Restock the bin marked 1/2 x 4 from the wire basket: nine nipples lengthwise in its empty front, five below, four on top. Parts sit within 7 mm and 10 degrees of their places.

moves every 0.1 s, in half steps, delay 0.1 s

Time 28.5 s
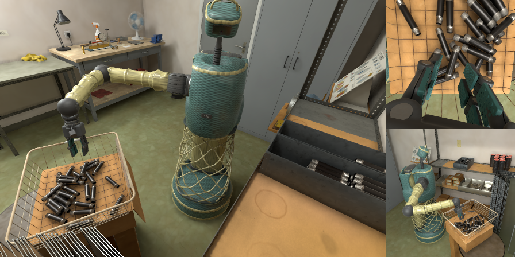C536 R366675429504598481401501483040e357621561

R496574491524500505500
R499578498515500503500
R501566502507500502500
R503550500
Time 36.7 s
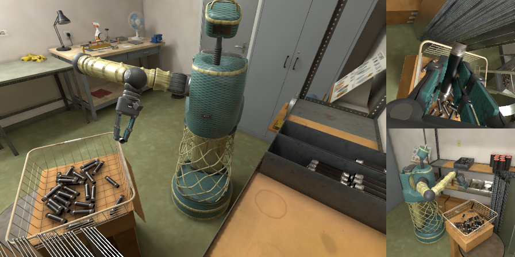C536 R437619395480579442414457472021e361587506

R600464469498488494500
R600464466498488494500e537462427
R600462466498486494500e541466426
R600464466498486494500e544466429
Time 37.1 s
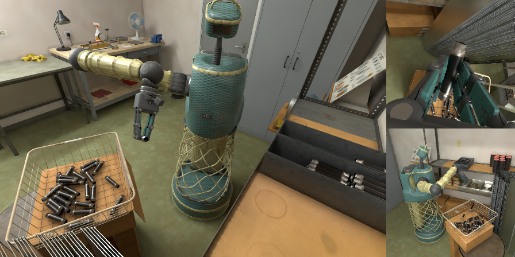C536 R460611388489579440415460464021e369577489

R599462465495488494500e548466431
R599464465496488495500e552466433
R599464465496488495500e554468436
R599464465498488494500e557470436
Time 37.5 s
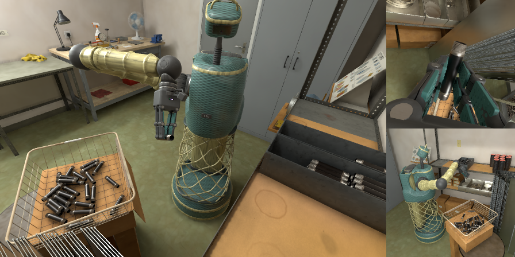C536 R482603380498578438418463457021e380569473

R599462465498488494500e558472438
R598462463496488495500e561476438
R598466463499486496500
R599468462502486496500
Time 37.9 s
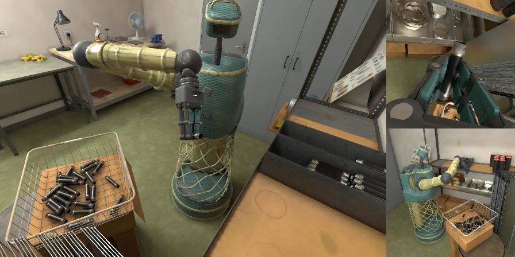C536 R506594372507577437421466449021e394563459

R599470462503488498500
R601474464505488496500e577486439
R601476464508488497500e580492439
R599478462509488498500e585492443
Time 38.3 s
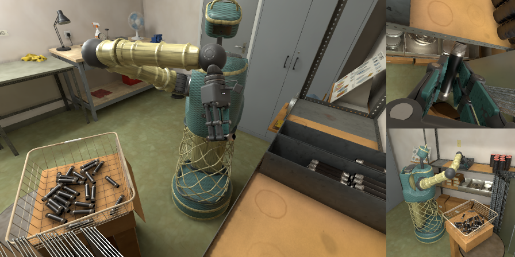C536 R526588364514579440425469442021e410558446

R601478464509488498500e589494445
R599480465510488500500
R589484468510490500500
R573488474509492498500
